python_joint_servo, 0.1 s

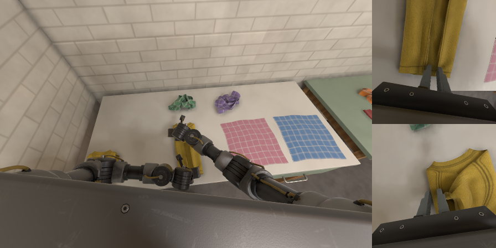R joints 28 -9 -56 59 -9 -55 58, 534 115 832, 43 25 -87, 19 -96 -19, 16. L joints 24 17 -89 104 -7 -75 113, 313 -7 827, 37 -20 -91, 19 -94 29, 14. Torso joints 916. Base. Head 6 57. Camera 119 8 1599, 54 5 -84, 10 -99 0
right.servo_j([0.491, -0.153, -0.975, 1.034, -0.151, -0.960, 1.017])
right.gripper.move(0.016)
left.servo_j([0.417, 0.298, -1.557, 1.812, -0.125, -1.307, 1.980])
left.gripper.move(0.014)
torso.move(0.916)
base.move(0.000, 0.000, 0.000)
head.move(0.100, 0.999)

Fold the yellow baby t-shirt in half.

right.servo_j([0.487, -0.155, -0.964, 1.044, -0.162, -0.953, 1.016])
left.servo_j([0.334, 0.279, -1.402, 1.816, -0.247, -1.378, 1.923])
head.move(0.101, 0.999)
